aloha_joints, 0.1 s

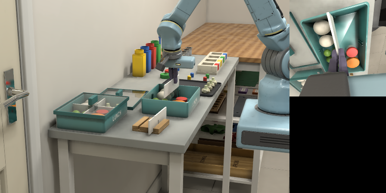R joints -44 26 -40 128 0 39 79, 433 43 98, -1 -19 -98, -100 1 1, 2. Torso joints 521. Base. Camera 54 1686 516, 27 -92 -28, -96 -28 0
[-0.770, 0.459, -0.695, 2.231, 0.007, 0.683, 1.377, 0.03, 0.521, 0.000, 0.000, 0.000]

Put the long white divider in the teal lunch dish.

[-0.764, 0.465, -0.695, 2.233, 0.007, 0.680, 1.372, 0.00, 0.521, 0.000, 0.000, 0.000]
